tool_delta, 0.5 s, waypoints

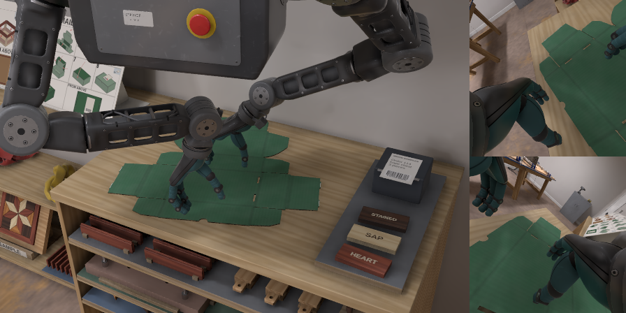R -39 827 1271, 0 100 0, -98 0 21, 79, tips 15 0 124, 21 94 125, 4 93 125, -12 93 122. L -89 810 1085, 41 91 -10, 89 -42 -19, 74, tips 15 -2 124, 21 -92 125, 4 -91 125, -12 -90 122. Base. Camera 897, -1 54 84, 100 2 0

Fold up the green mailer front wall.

R500503509500500500486t500509500i500493501m500494500r500495500 L500493508500500500487t500490500i500508500m500506500r500508500 B500500500
